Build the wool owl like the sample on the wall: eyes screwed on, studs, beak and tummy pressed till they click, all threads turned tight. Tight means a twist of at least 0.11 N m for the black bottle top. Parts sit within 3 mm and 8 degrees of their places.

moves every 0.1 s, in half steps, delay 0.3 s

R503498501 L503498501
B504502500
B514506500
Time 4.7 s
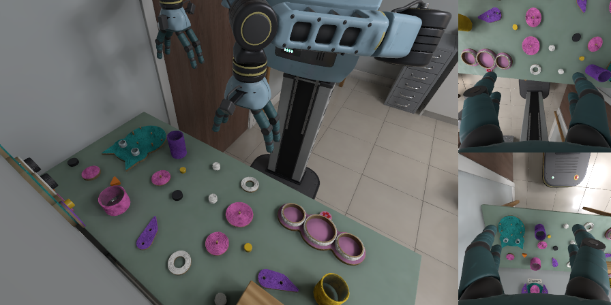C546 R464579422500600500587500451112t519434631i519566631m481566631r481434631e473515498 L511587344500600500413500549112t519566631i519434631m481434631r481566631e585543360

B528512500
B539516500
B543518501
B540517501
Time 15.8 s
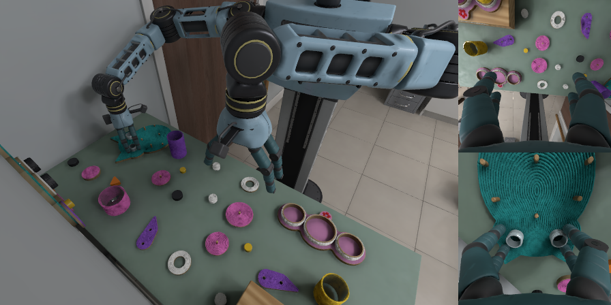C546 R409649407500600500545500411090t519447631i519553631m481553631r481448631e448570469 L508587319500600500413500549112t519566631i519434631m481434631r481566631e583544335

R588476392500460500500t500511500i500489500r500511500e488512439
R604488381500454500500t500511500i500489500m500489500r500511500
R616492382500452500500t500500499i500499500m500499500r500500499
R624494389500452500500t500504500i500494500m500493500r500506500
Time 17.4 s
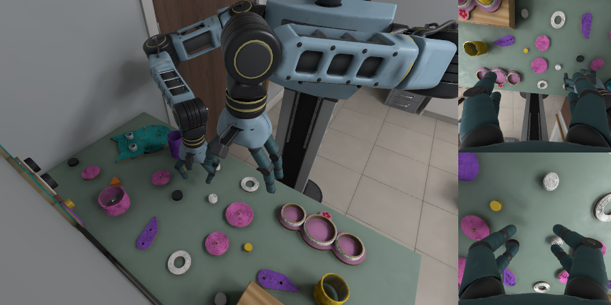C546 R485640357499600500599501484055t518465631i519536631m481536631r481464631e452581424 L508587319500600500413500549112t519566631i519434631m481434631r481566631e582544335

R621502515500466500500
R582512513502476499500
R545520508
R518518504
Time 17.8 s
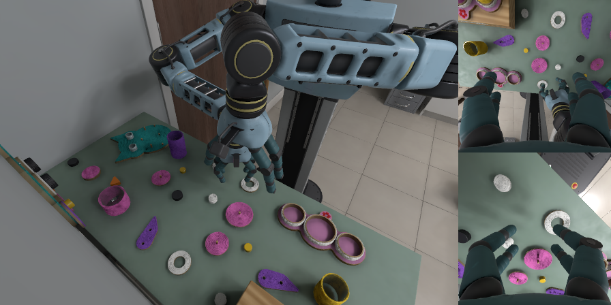C546 R511640358499600500599501511055t518465631i519536631m481536631r481464631e459583412 L508587319500600500413500549112t519566631i519434631m481434631r481566631e582544335

hold
hold
hold
hold
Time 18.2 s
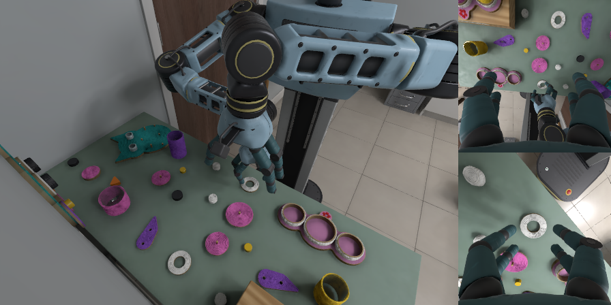C546 R519643359500600501598500518055t518465631i519536631m481536631r481464631e462584409 L508587319500600500413500549112t519566631i519434631m481434631r481566631e582544335

hold
hold
R498500501
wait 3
R501510502
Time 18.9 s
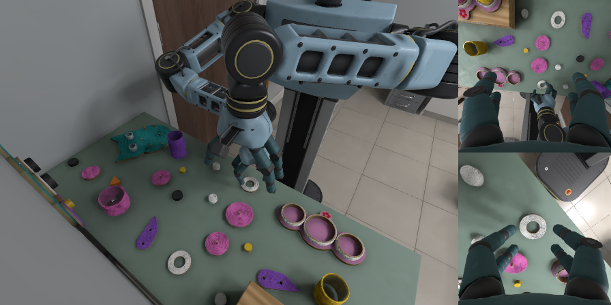C546 R519643359500600501598500518055t518465631i519536631m481536631r481464631e462584409 L508587319500600500413500549112t519566631i519434631m481434631r481566631e582544335

R500522504
R498536505
R498540505
R499540503
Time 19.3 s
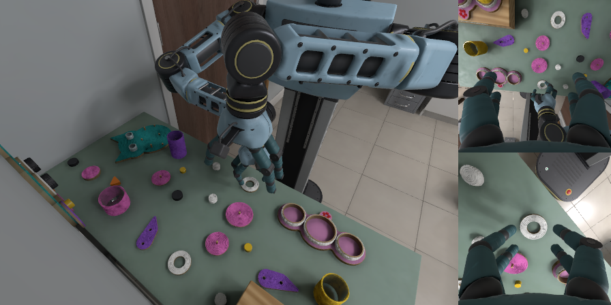C546 R519644359500600501598500518055t518465631i519536631m481536631r481464631e462585409 L508587319500600500413500549112t519566631i519434631m481434631r481566631e582544335

R501536502
R501530502
R501526502
hold
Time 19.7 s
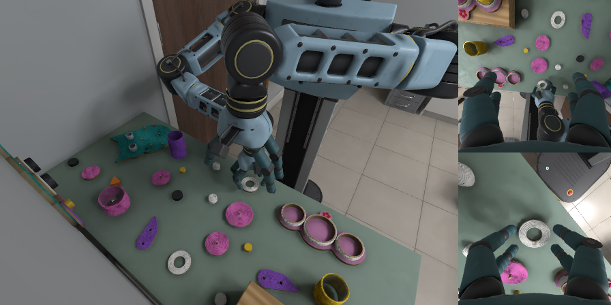C546 R518651360500600501598500518055t518465631i519536631m481536631r481464631e462587410 L508587319500600500413500549112t519566631i519434631m481434631r481566631e582544335

R501510502
hold
R501510502
hold
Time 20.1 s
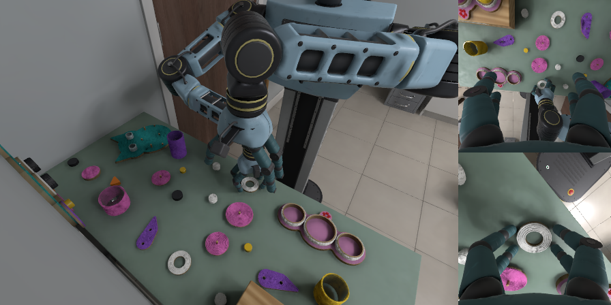C546 R518654360500600500598500518055t518464631i519536631m481535631r481464631e463589411 L508587319500600500413500549112t519566631i519434631m481434631r481566631e582544335

hold
hold
R501508502t500505500i500495500m500495500r500505500
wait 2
Rt500505500i500495500r500505500
Rt500505500i500495500m500495500r500505500
Rt500505500
Rt500505500i500499500m500501500r500505500
Rt500503499i500495499m500495499
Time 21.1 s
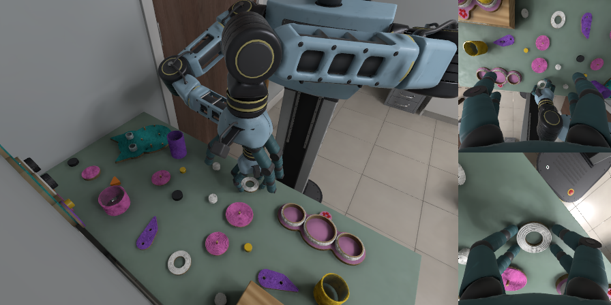C546 R518654360500600500598500518050t518467631i519534631m481534631r481467631e463589411 L508587319500600500413500549112t519566631i519434631m481434631r481566631e582544335

R501506502t500505499i500491499m500491499r500508499
R501492502t500505499i500490499m500490499
R496474502500502500500r500508499
R468456499500512500500t500504499
R433448497500524500500
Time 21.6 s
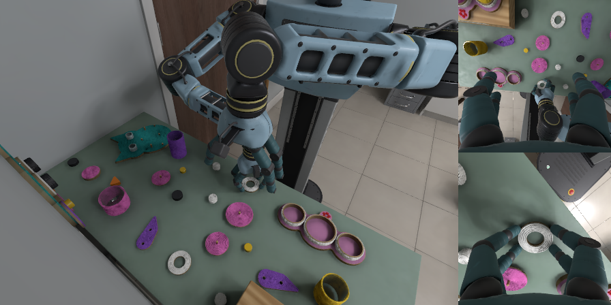C546 R518654359500600500598500518043t518471631i519531631m481531631r481470631e463589411 L508587319500600500413500549112t519566631i519434631m481434631r481566631e582544335

R389458496500538500500
R359472498500546500500r500508499
R340486506500554500500
R335492513500556500500
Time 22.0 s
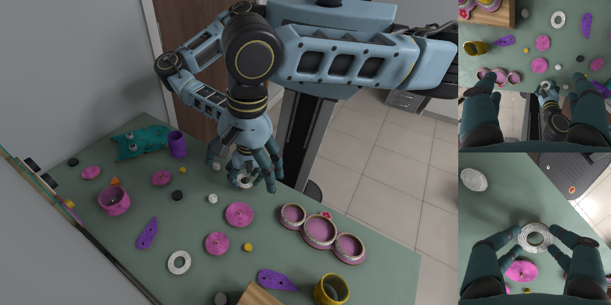C546 R509646359500600500600500507041t519472630i519530631m481530631r481471631e458585415 L508587319500600500413500549112t519566631i519434631m481434631r481566631e582544335

R336492524499556503500
R339492534499556503500
R340494544501556502500e474470579
R343494554501558502500
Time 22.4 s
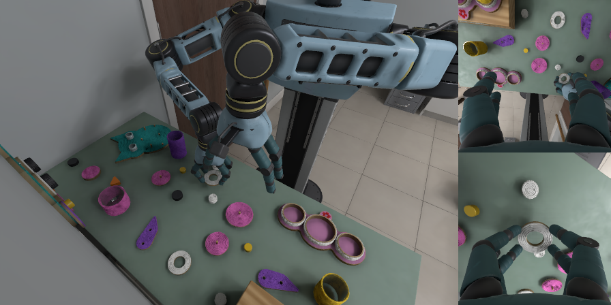C546 R485645360501600500598499480041t519472630i519530631m481530631r481471631e451582426 L508587319500600500413500549112t519566631i519434631m481434631r481566631e582544335

R347494566501558502500
R353492576499558503500
R359492589501556502500
R366492597501556502500
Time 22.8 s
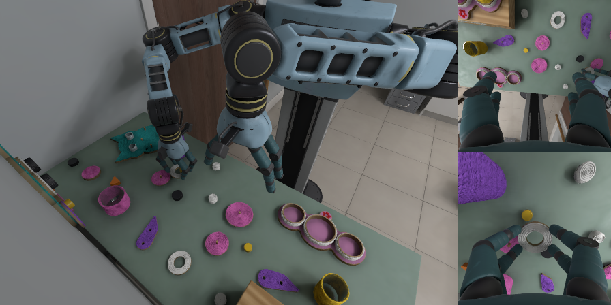C546 R458644367501600500586500449041t519472630i519530631m481530631r481471631e447578440 L508587319500600500413500549112t519566631i519434631m481434631r481566631e583544335

R372492604501556502500
R379494612501556502500
R387492619501556502500
R396492623501554502500
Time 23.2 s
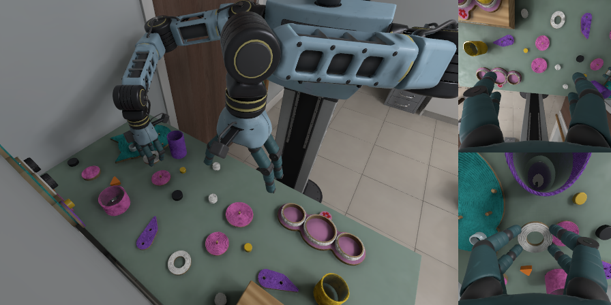C546 R431643384501600500562500421041t519472630i519530631m481530631r481471631e446573458 L508587319500600500413500549112t519566631i519434631m481434631r481566631e583544335

R412494615501550502500
R428496599501542502500
R450502576500532500500
R467508554501522502500
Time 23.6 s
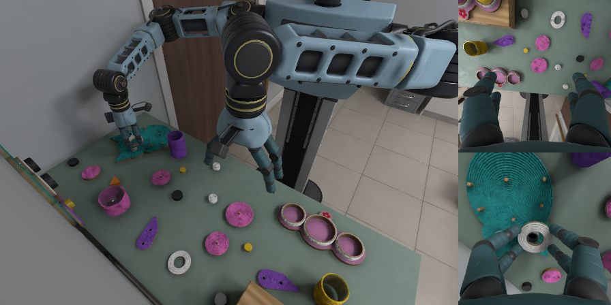C546 R415642401500600500537500407041t519472630i519530631m481530631r481471631e447570467 L508587319500600500413500549112t519566631i519434631m481434631r481566631e583544335

R483514532
R494516514
R500512504
hold
